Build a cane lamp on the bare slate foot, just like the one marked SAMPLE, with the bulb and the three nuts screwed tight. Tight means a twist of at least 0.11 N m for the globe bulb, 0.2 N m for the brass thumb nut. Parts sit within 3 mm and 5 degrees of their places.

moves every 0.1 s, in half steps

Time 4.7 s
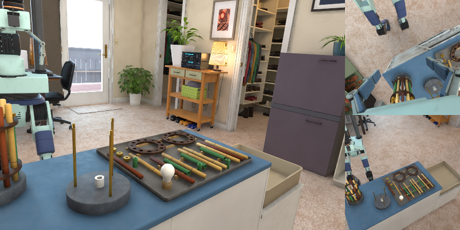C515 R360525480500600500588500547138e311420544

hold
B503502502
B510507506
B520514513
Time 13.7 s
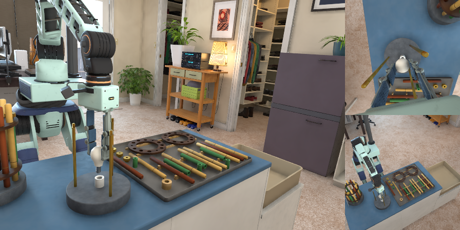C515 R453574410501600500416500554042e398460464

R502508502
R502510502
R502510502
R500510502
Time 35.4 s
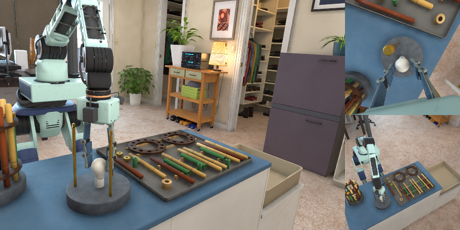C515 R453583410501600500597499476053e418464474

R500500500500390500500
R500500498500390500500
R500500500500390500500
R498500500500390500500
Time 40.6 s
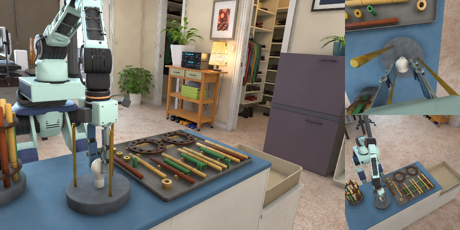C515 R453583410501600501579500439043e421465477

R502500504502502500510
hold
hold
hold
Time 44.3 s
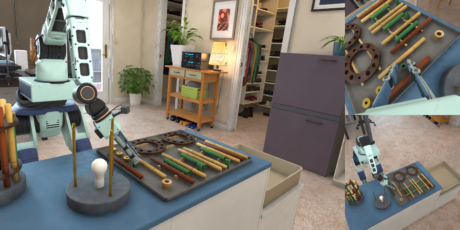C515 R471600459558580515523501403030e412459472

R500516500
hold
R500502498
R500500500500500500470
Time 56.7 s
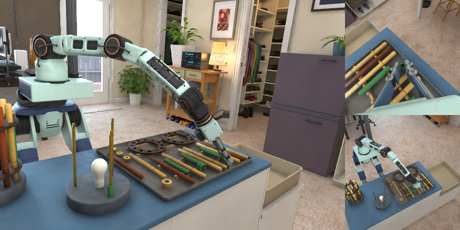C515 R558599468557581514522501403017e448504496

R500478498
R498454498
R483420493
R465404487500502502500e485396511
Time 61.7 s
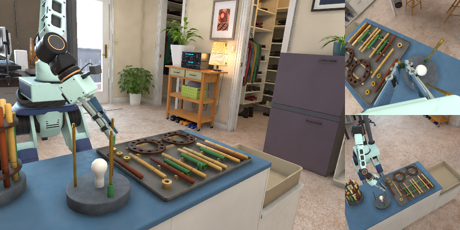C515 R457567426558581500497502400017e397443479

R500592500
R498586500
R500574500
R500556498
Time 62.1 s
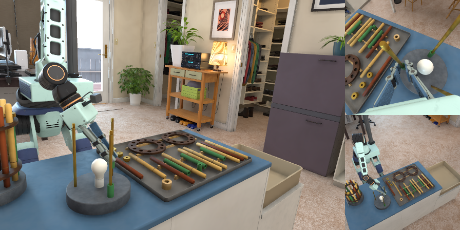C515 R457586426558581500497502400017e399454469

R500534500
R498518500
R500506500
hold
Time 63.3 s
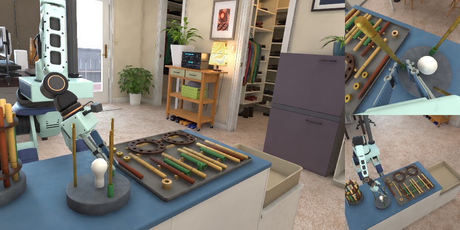C515 R457591426558582500497502400024e400457466

R500456500
R500426502
R500402502
R500386500
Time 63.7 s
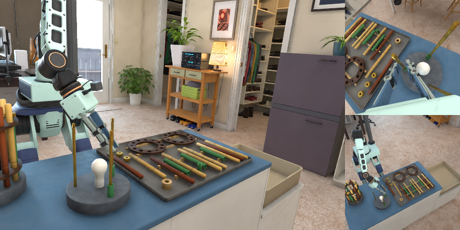C515 R457573426558582499497502400024e398447475

R500380500
R500380502
R506384503502498500506
R539426515502492500500
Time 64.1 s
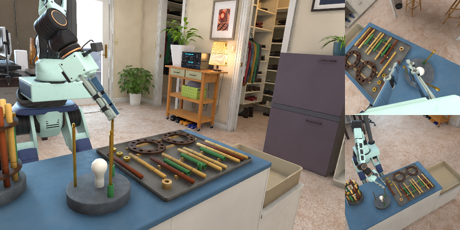C515 R458547426558582500498502400029e393435489

R577472528500484500500
R599514536500480500500
R604538537500478498500
R606548537500478498500
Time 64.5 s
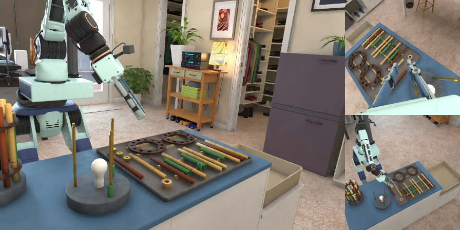C515 R480551434557582509513502401030e401439488

R606548539500478498500
R606546541500478498500
R606548539498480498500
R606548537498480498500
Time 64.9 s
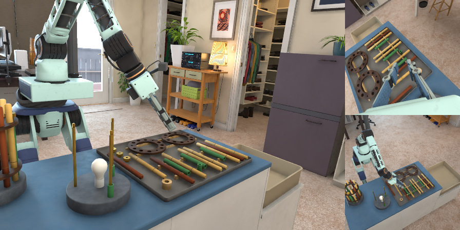C515 R503562443555582518529502404030e415451484

R606548539500480498500
R604552537500480498500
R595560536498480498500
R575576528498484498500
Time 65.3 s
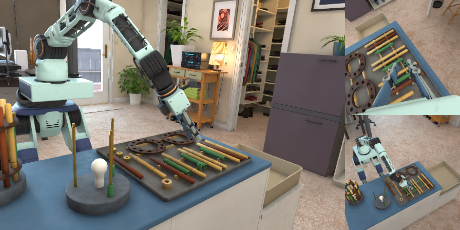C515 R522572451552582526543502410030e429469482

R554588520500490498500
R527574508
R508550501
R500524498
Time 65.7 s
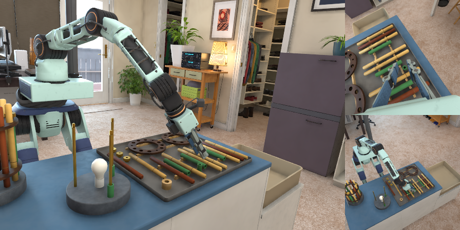C515 R529588454551581529547502412030e435484480

R500508498498500498500
hold
hold
hold
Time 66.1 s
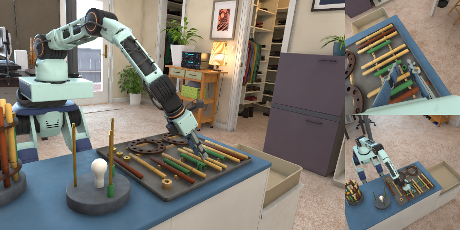C515 R529589453551581528547501412030e435484480

R500512500
R500524500
R500534500
R500536500
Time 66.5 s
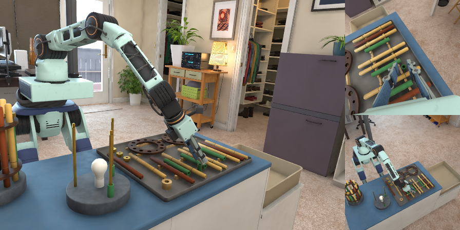C515 R529594454551581528547501412030e436488480

R500532500
R500526498
R500516498
hold
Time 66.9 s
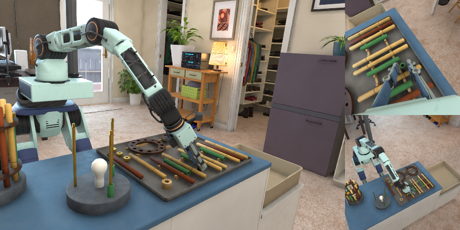C515 R529599453551581528547501412030e436492479

hold
R500500500
R500500500500500500470
hold
hold
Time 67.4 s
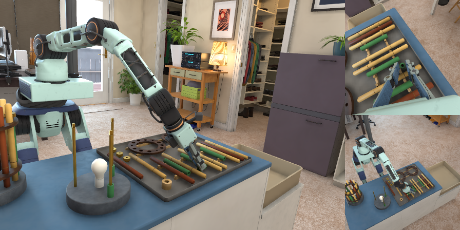C515 R529599453551581528547501412018e436492479

hold
hold
hold
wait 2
R500482500e503486510
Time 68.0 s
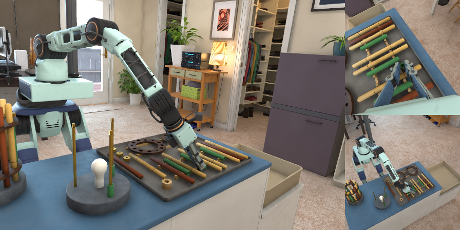C515 R529599453551581528547501412017e436492479

R498460500
R490430497498498500500
R477410488500496500500
R454408476500492502500
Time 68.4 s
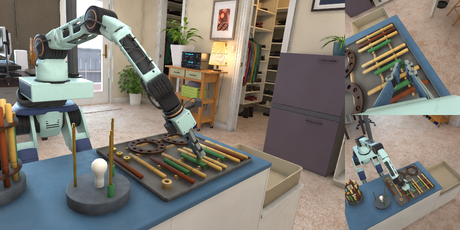C515 R527585452552581528548500412017e434481481

R433418466502488502500
R418430459502486500500
R410440453502484500500
R408444454500484502500
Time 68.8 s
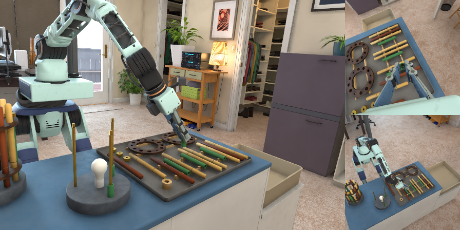C515 R513570445549581532555500416017e424468477

R406446452500484502500
R406446454502482502500
R404446452502482502500
R406446452500484500500
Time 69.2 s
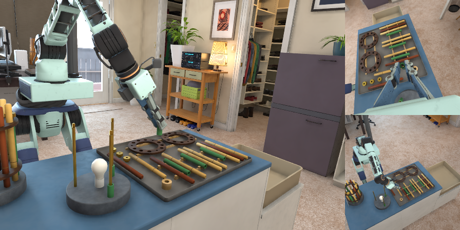C515 R492558434545581538564500424017e414462472

R406444452500484500500
R406444452502484502500
R408446454502484502500
R408446454502484500500
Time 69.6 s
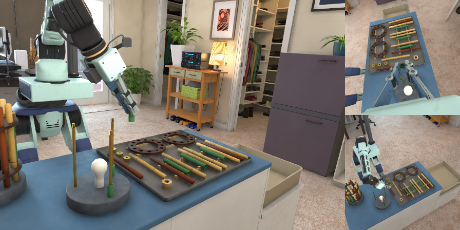C515 R469544422539581544574500433017e404460467

R406444452500484500500
R408448452500484500500
R410456455502484502500
R418492459502486502500
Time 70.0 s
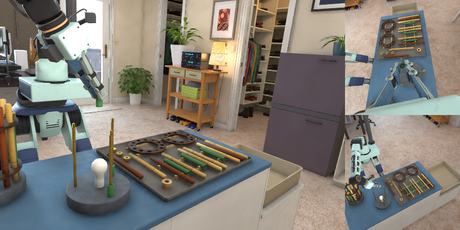C515 R449532412534581548581500442017e396463461

R435532465500488500500
R464550481500492500500
R490544495
R500524500
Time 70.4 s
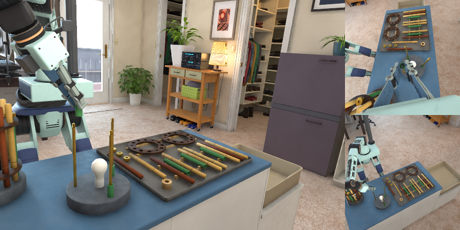C515 R440540407531581550585500447017e393470455

R500508500
hold
hold
hold
R498502498
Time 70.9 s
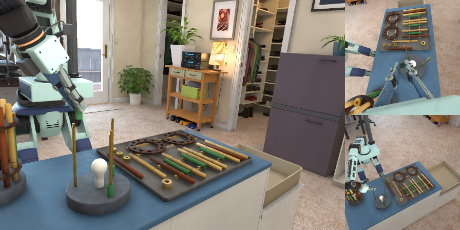C515 R440541407531581550585500447017e393470456

R496504496
R492506495
R492506495
R492504495
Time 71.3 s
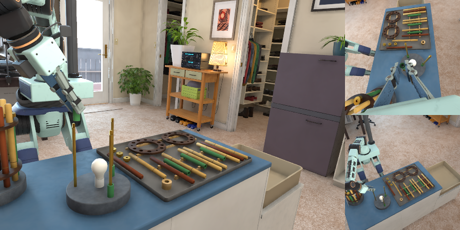C515 R438542406531581550585500447017e393471455

R492504497
R492506497
R494508497
R498510496
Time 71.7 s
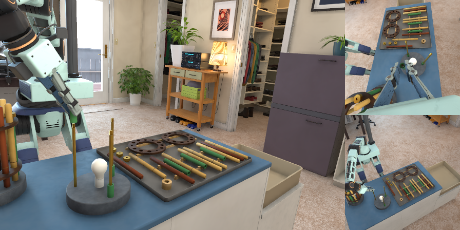C515 R437543405531581550585500447017e392472454

R500512498
R500512500
R500512500
R500510500
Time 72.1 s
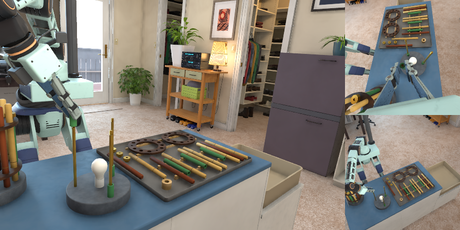C515 R436546405531581550585500447017e392473454

hold
hold
hold
R500506500
R500522500
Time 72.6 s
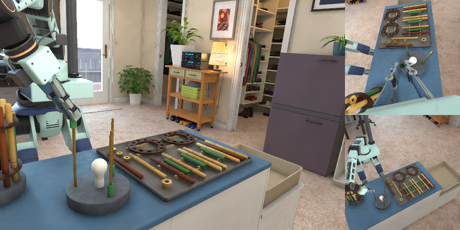C515 R436547405531581550585500447017e392473454

R500544500
R500568500
R500586500
R500592500
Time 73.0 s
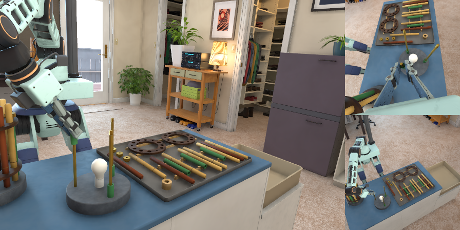C515 R436561405531581550585501447017e393479451

R500594500
R500592498498500502500
R500588498
R500578500
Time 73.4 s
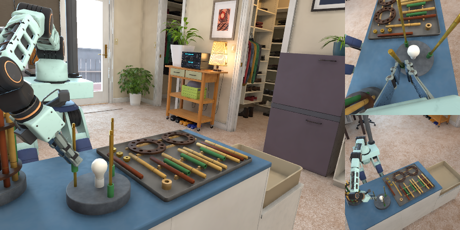C515 R436581405530581550585501447016e394490448

R500562500
R500538500498500500500
R500520500
R500508500
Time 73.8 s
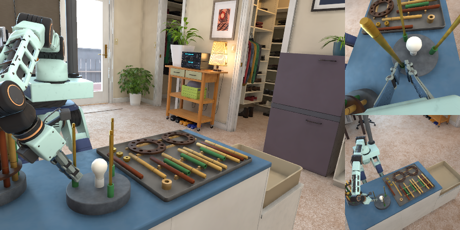C515 R436591405530582549585501447016e394496447

hold
hold
R500502500500500500510
R500502500500500500508
hold
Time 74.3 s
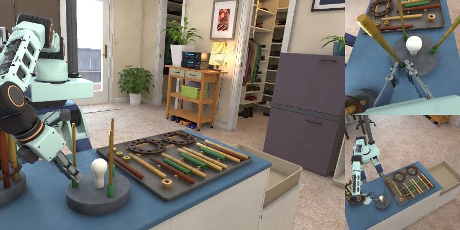C515 R436591405530582549585501447018e394496447

hold
hold
hold
R500478500
R500454500
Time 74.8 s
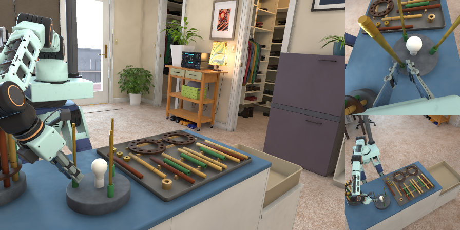C515 R436590405530582550585501447024e394495447

R500420500
R500398500
R500380502500500500500
R500376502
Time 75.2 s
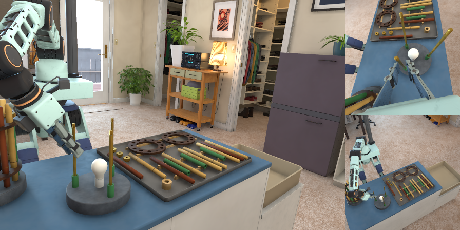C515 R436572405530582549585501447024e393481451

R500374502
R503380508500498500517
R517400533496490500500
R535428563490482501500
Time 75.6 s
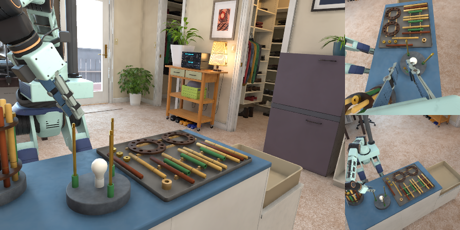C515 R438543408529583548586500449032e393467457

R552474588486476499500
R554518598484472499500
R555540600484472501500
R557542602482472502500
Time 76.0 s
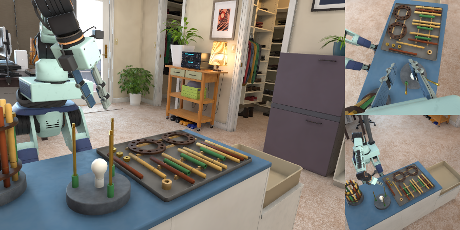C515 R449544429520588543594495467041e399450473

R559542603482470502500
R557542602482472502500
R557542602482472500500
R557542604482472500500
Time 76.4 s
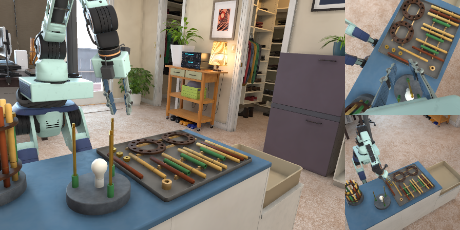C515 R460552449512593534599492487041e405442487

R557542604482472502500
R559542603482470502500
R559540601482472500500
R559540601482472500500
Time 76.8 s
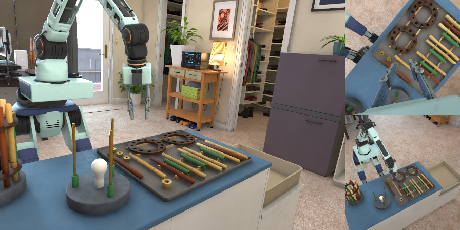C515 R473561472505597523599493511041e413440499

R557540600482472500500
R557542602484472499500
R557546604484472499500
R556552596484474499500
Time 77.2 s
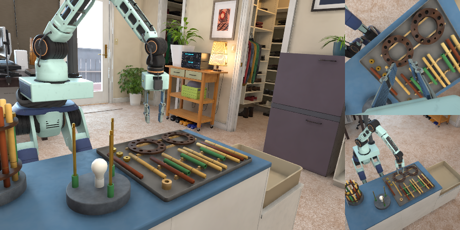C515 R487572497501600509594496535041e423443512

R545570576486478499500
R531586554490484499500
R516576527
R505554510498498500500
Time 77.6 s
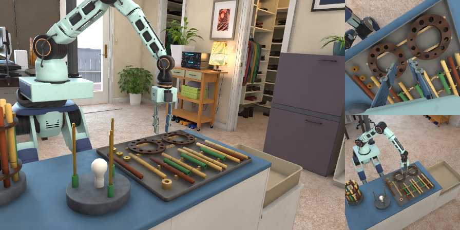C515 R494589510500600501588500547041e435453520

R500526500
hold
hold
hold
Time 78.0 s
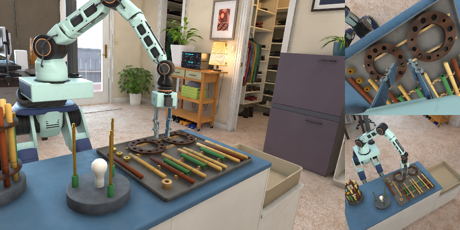C515 R494592510500600500588500547041e437455520

hold
R498512500500500500495
R496524500
R496528500
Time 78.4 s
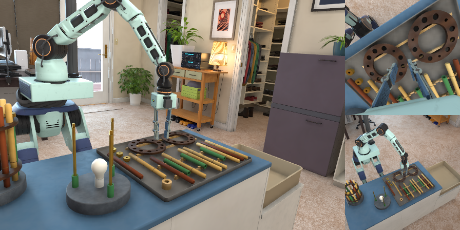C515 R493595510500600500588500547036e438457520

R498526500
R500524500
R502522500
R500518500
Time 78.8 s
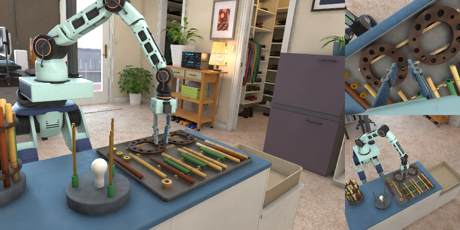C515 R493599510500600500588500547036e440460520

R498518500
R500512500
hold
R500500500
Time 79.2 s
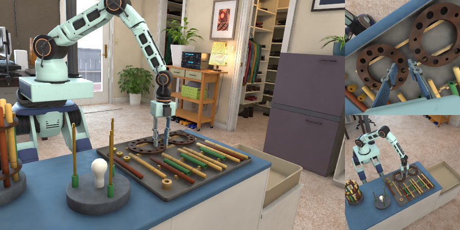C515 R493602510500600500588500547036e441462519

R500500500500500500464
R500500500
hold
hold
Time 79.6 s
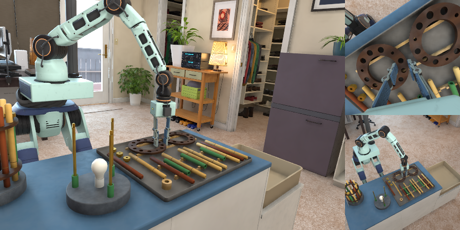C515 R493602510500600500588500547033e441462519

hold
hold
R500480500
R500456500
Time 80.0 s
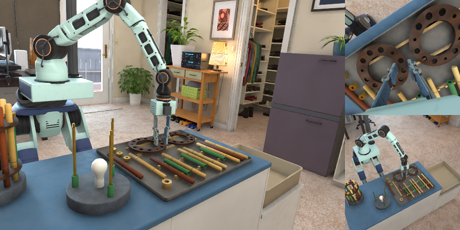C515 R493601510500600500588500547033e440460520

R497422494
R495398488
R490386475
R487386461
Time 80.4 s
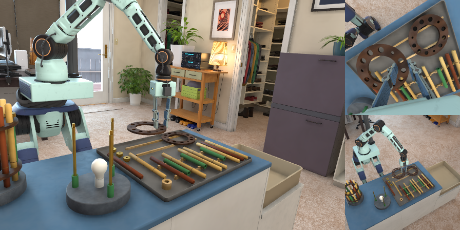C515 R492577506501600500588499547033e430448520

R483392443
R478402428
R473418414
R468432402500502502500
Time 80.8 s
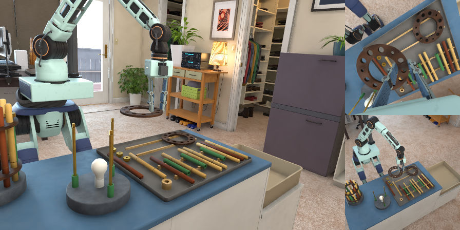C515 R487557490501600501588499547033e419438515

R465446395
R466456388500502500500
R464462389
R464464387
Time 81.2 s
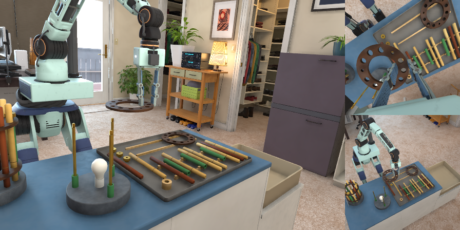C515 R479547465501600501589499546033e413436507

R464466385
R464468387
R464466387498502500500
R464464387
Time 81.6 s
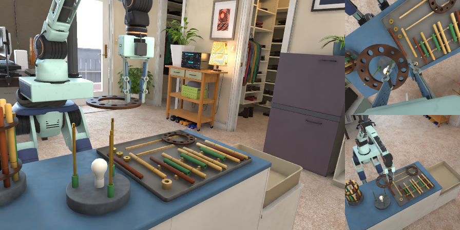C515 R471540440501600501589499545033e410439497

R464466387
R464474389
R470508402
R475544422498502500500
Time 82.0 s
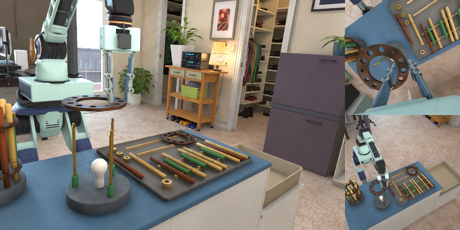C515 R464538417501600501589499545033e410446485

R486556455
R497546484
R502526500
hold
